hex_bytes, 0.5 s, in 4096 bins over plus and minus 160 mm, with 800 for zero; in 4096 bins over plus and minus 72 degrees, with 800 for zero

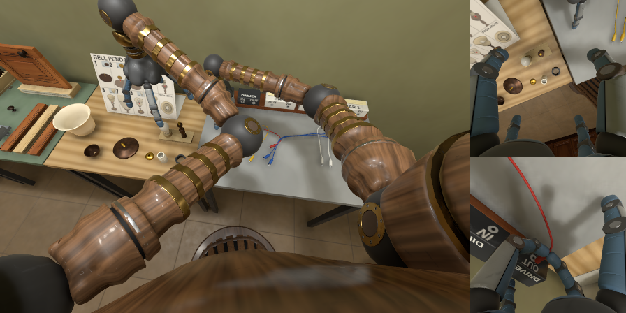R -71 747 708, 3 98 21, -99 -1 16, 0, tips 0 -9 163, 130 0 169, 0 10 163, -130 0 169. L -275 511 513, 0 100 0, 98 0 18, 195, tips 0 110 179, 110 0 179, 0 -110 179, -110 0 179. Base. Camera 798, 0 88 47, 100 0 0

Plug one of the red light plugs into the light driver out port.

80A7E487B806898806FFF8008008008158007F67FA80980C7DB8007EF800800800800800800000800800800800800800800800800800800800800800800
